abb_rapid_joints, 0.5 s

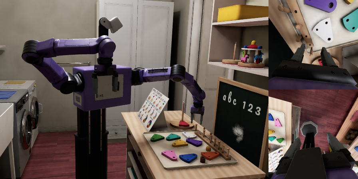R joints 151 47 61 114 -10 -115 95, 386 -175 1259, 0 0 -100, 0 -100 0, 94. L joints 105 22 -61 92 88 -61 40, 271 669 910, -5 6 -100, -80 -60 0, 56. Torso joints 830. Base. Camera 1382 -738 1505, -79 58 -21, 59 81 3
T_ROB_R: MoveAbsJ [151.0,47.5,61.0,113.7,-9.7,-114.7,95.0], vmax, fine, tool0;
T_ROB_R: g_MoveTo 94.0;
T_ROB_L: MoveAbsJ [105.3,21.8,-60.8,91.6,88.0,-60.8,39.9], vmax, fine, tool0;
T_ROB_L: g_MoveTo 55.8;
Set_torso [830.4];
Set_base [0.0,0.0,0.0];

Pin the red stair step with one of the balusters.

T_ROB_R: MoveAbsJ [150.9,47.5,61.0,113.8,-9.7,-114.6,94.9], vmax, fine, tool0;
T_ROB_L: MoveAbsJ [102.2,14.6,-55.4,78.9,84.3,-65.0,60.5], vmax, fine, tool0;
T_ROB_L: g_MoveTo 35.8;
